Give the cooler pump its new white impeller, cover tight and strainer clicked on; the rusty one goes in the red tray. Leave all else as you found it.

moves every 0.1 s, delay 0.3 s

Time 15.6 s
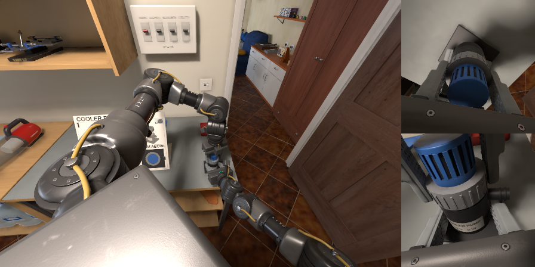C542 R515656368472537588595501530057e570608259 L516645366500600500587500548057e462551375 E546542

L499499500501442500500
L500499500501441500500
L500499500500442500500e499504500
L500499500500442500500
L500499500501442500500
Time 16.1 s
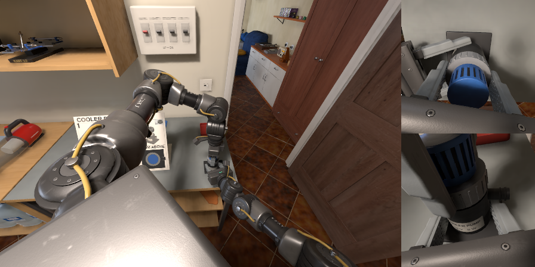C542 R515657368471537588595501530057e570609259 L516646366500600500503500600057e461553375 E546542

L500499499500448500500e499502500
L500499499500469500500
L500499499500489500500
hold
hold
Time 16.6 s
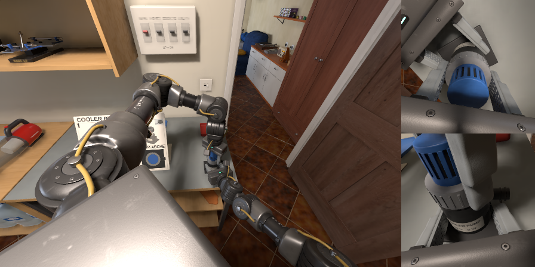C542 R515657368471537588595501531057e570609259 L516646366500600500418500557057e460555375 E546542

L500499500500500500511
hold
hold
hold
L500500499500507500500
L500500499500527500500
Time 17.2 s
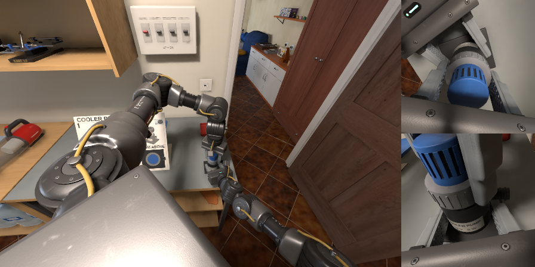C542 R515657368471537588595501531057e570609259 L516646366500600500413500548061e460555375 E546542

L500500500500547500500
L500500500501557500500
L500500500501558500500e502492500
L500500499500557501500
L500499500500557501500
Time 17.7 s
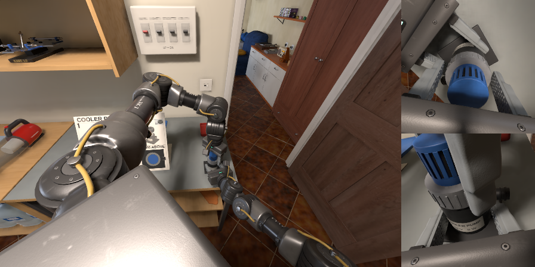C542 R515657368471537588595501531057e570609259 L516646366500600500434500575068e460554375 E546542

L500500500500557500500
L500500500500558500500
L499500500500558500500e502492501
L500499500500558500500
L500499500500558500500
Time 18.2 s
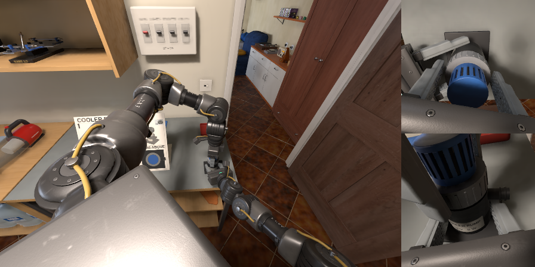C542 R515657368471537588595501531057e569609258 L516646366500600500529500596068e462552375 E546542

L500500499500558500500
L500500500500558500500
L500500500500557500500e503491500
L500500500500558500500
L501499499500558500500
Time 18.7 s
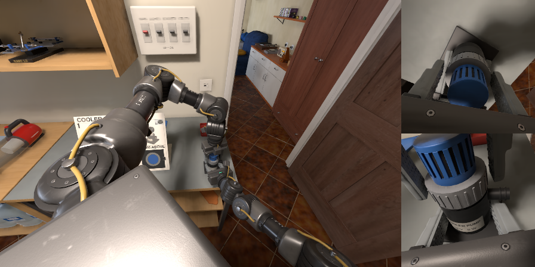C542 R515657368471537588595501530057e570609259 L516646366500600500597500524068e463549375 E546542

L500500500500558500500
L500500500500557500500
L500500500500558500500e502492500
L500499500500551500500
L500499500500531500500
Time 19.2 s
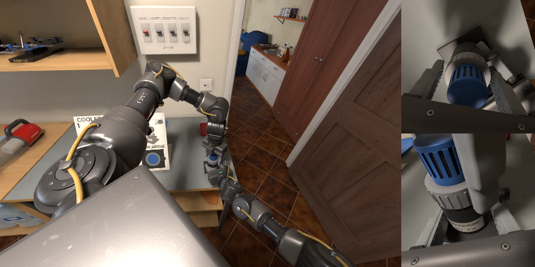C542 R515657368471537588595501530057e570609259 L516646366500600500571500430068e464546375 E546542

L500500500
hold
hold
L500500500500500499460
L500500500500500500460
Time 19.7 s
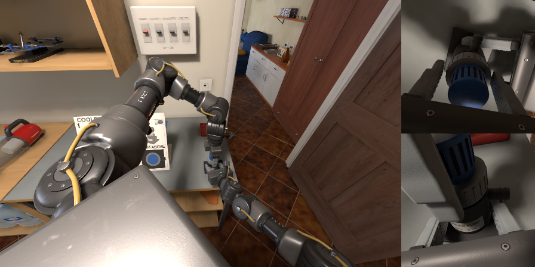C542 R515657368471537588595501530057e570609259 L516646366500600500511500401068e465544375 E546542

L500500500500500500460
L500499499500500500460
L500499500501499500490
L500499500501483500490
L500499500500462500490
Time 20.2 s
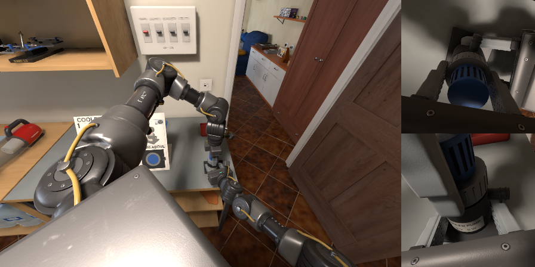C542 R515657368471537588595501530057e570609259 L516646366500600500511500401057e465544375 E546542

L500499500500447500500e499503500
L500499500501443500500
L500499500501442500500
L500499500500442500500
L500499500500441500500
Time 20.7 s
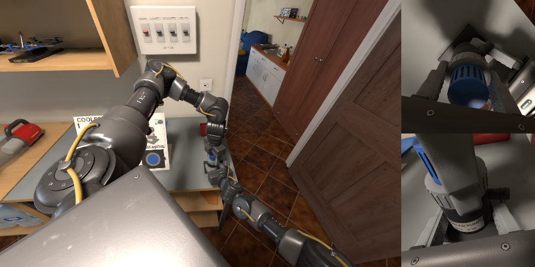C542 R515657368471537588595501531057e570609258 L516646366500600500561500421057e464545375 E546542

L500499500500442500500e498503500
L500499500500442500500
L500499500500442500500
L500499500500443500500
L500499500500443500500
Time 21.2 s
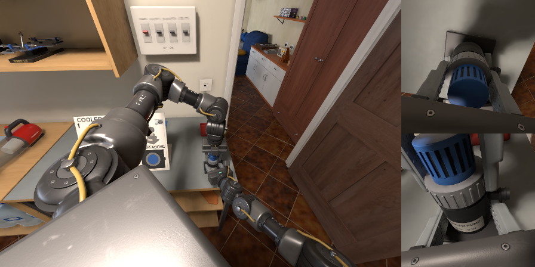C542 R515657368471537588595501531057e570609259 L516646366500600500599500511057e463549375 E546542

L500499500500442500500e500504501
L500499500500441500500
L500499500500442500500
L500498500500442500500e498503500
L500498500500442500500e499498500
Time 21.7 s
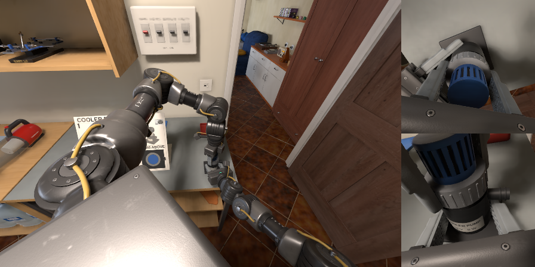C542 R515657368471537588595501531057e570609259 L516646366500600500542500591057e462551375 E546542

L500498500500442500500e502494501
L500497500500442500500
L500497500500443500500
L500497500500458500500e499499500
L500499499500481500500
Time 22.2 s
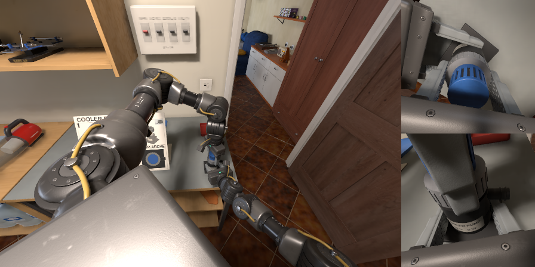C542 R515656368471537588595501531057e570608259 L516645366500600500445500583057e461551375 E546542

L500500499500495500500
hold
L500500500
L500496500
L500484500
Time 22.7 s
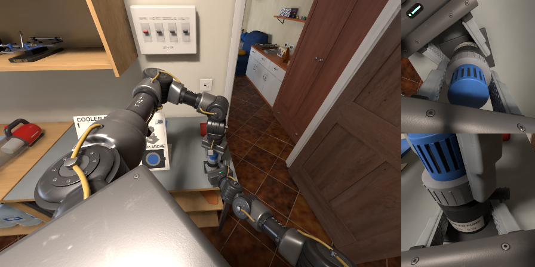C542 R515657368471537588595501531057e570609259 L516644366500600500412500548057e461551375 E546542

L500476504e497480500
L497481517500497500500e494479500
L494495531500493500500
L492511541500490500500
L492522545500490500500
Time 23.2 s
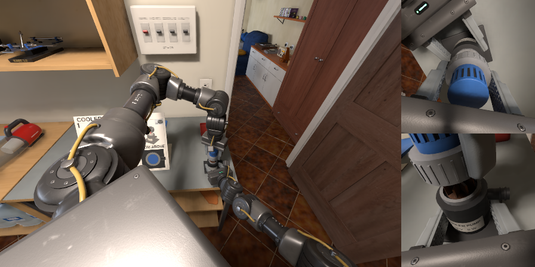C542 R515657369471537588595501531057e570609259 L516638368500600500412500548057e460548375 E546542

L492528544500490501490
L492530540501490500490
L494532530501492500490
L496532519501495500500
L498530509
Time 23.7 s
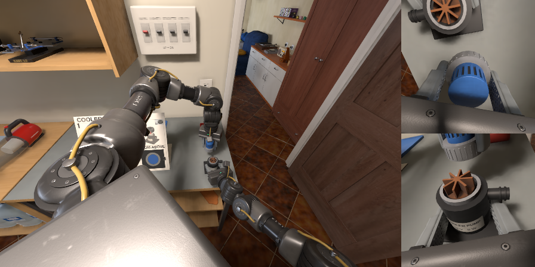C542 R515657368472537588595501530057e570609258 L512646388500600499406500533057e459550375 E546542

L499524503
L500513499
hold
hold
L500500500
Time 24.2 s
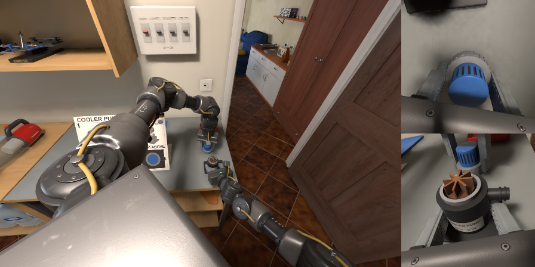C542 R515657368471537588595501530057e570609258 L510660396499600500404500527057e463559375 E546542

hold
hold
hold
hold
L500500500500500500518
hold
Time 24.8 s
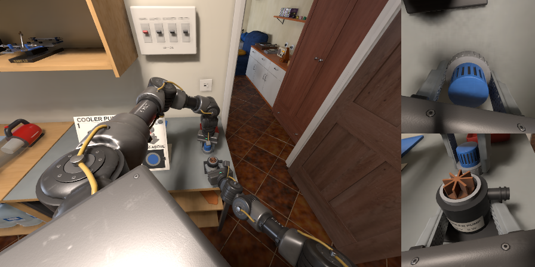C542 R515657368471537588595501530057e570609259 L510660396500600500404500527057e463559375 E546542

hold
hold
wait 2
L501492500
L501477499
L501464498501503500500
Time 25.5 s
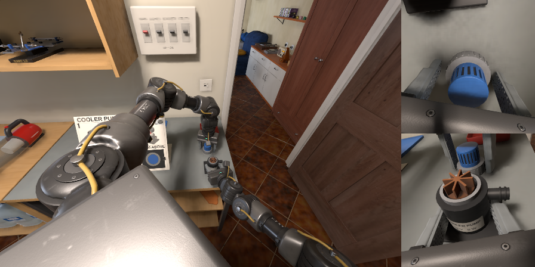C542 R515657368471537588595501530057e570609258 L510660396500600500404500527075e463559375 E546542

L500458496502510500500
L500464493504522501500
L502476489506537502500e492479501
L502487486508547503500e494483500
L502491484509550504500e495487500
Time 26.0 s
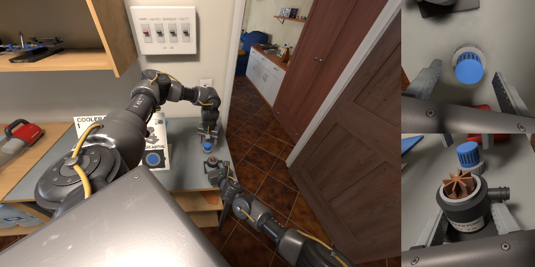C542 R515657368471537588595501531057e570609259 L511646395500600502407499536075e459553376 E546542

Re500499500 L502491484510550505500e498489499
L502492483510550506500e502488499
L503494483511550508500e504490499
L504494483511549510500
L503495482511549511500
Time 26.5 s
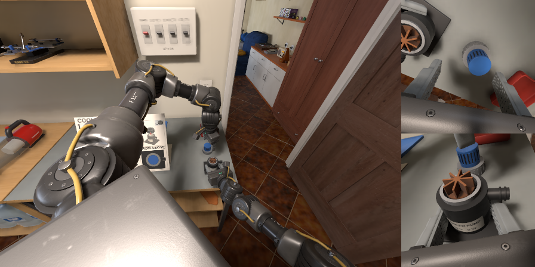C542 R515657368472537588595501530057e569609259 L511640388502598518463484592075e456545375 E546542

L502497482511548512500
L503498482512547513500
L503497482512547515500e520496499
L503496482513546516500e524494498
L504496481514546517500e529495497
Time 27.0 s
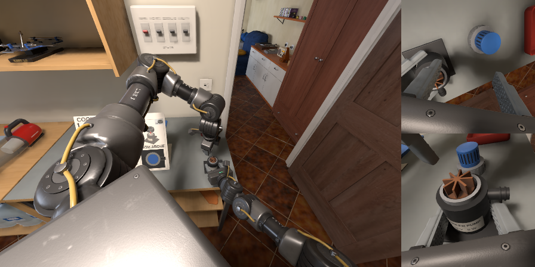C542 R515657368472537588595501530057e570609259 L513636378507594534550467581075e459541375 E546542

L503497482514545518500e534498495
L504496482515544519500e542492492
L503496484514539518500e546490489
L503496487511531515500e541490488
L502497491508520511500e531492490
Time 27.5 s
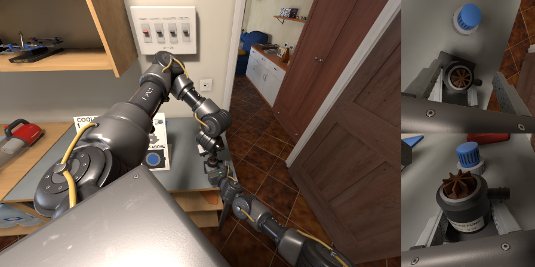C542 R515657368471537588595501530057e570609259 L514635369514587548597480509075e472539374 E546542

L500499496504509505500e517496494
hold
hold
L500500500
L501502501500500500475
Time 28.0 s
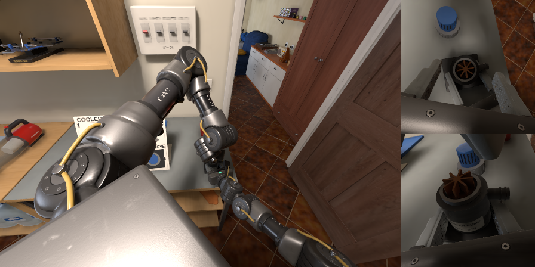C542 R515657368471537588595501531057e570609259 L515634364518582554595500468075e489535369 E546542

L502511505
L503521509
L502525509
L501523505500501500500
L501514502
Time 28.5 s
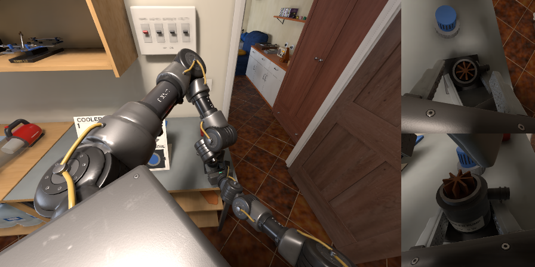C542 R515657368471537588595501531057e570609259 L516637366518582554595500468059e488537369 E546542

hold
hold
hold
hold
L500499499500500500476
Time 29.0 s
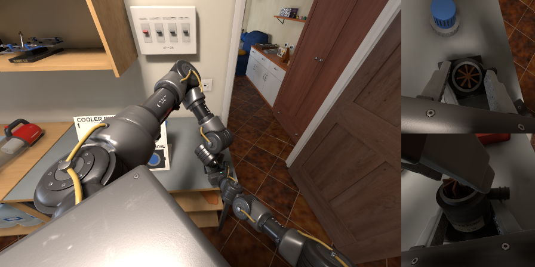C542 R515657368471537588595501531057e570609258 L516644368518582554595500467050e484545371 E546542

hold
hold
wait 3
L501494500500499500494
L501482500
L501473502500500500500
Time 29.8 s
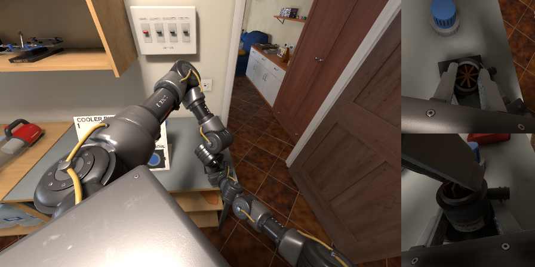C542 R515657368471537588595501531057e570609258 L516644368519582554595500467031e484545372 E546542

L501470506500501500500e487471500
L500478519500503500500e463482506
L500492536500506500500e430511513
L499502549500509500500e412532512
L498504557500510499500
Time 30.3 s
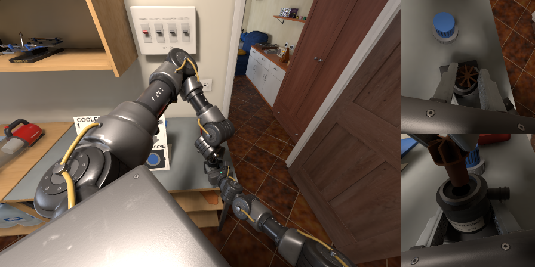C542 R515657369471537588595501531057e570609259 L517634370519582554594500467031e482537372 E546542

L498503556500510499500
L500502556501510499500
L500503555501510499500
L499504555501510499500
L498505555500510499500
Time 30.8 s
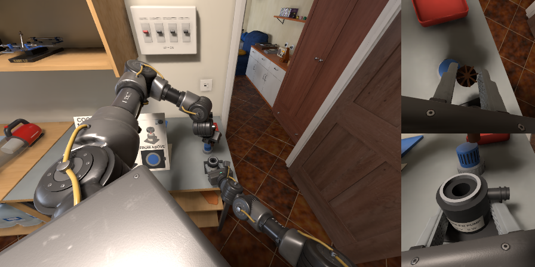C542 R516657368472537588595501530057e570609258 L517635395526583550588500453031e448545375 E546542

L499505555500510500500
L499506554501510500500e509504501
L500506553501510500500
L500505548501509499500
L500504538501507499500
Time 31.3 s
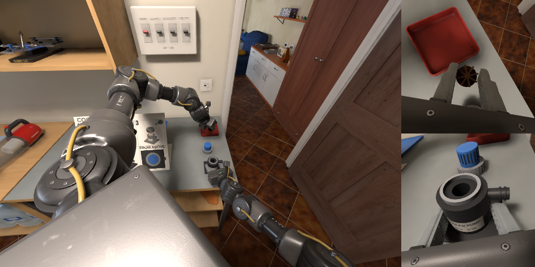C542 R515657368472537588595501530057e570609258 L516637423535583544579500438031e440549374 E546542

L500503524501504500500
L500501511
hold
L500500500500500500500
hold
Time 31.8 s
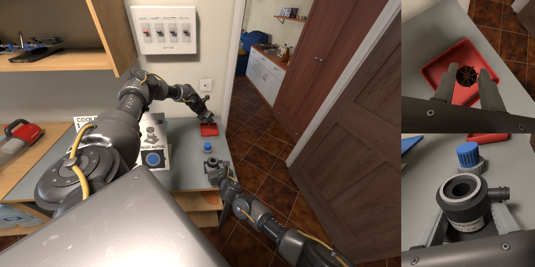C542 R515657368472537588595501530057e570609258 L516639442541582540571500429031e448552375 E546542

hold
L500513499
L500526499
L500530500
L500524500
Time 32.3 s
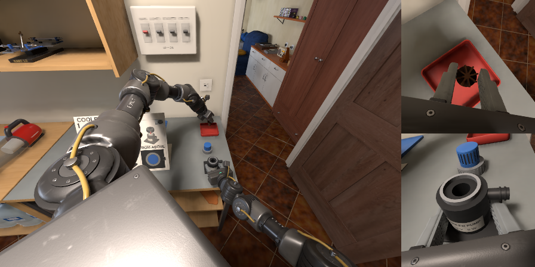C542 R515657368472537588595501530057e570609258 L516640442541582541571500429031e448553375 E546542

L500513499
hold
hold
hold
L500500500500500500500
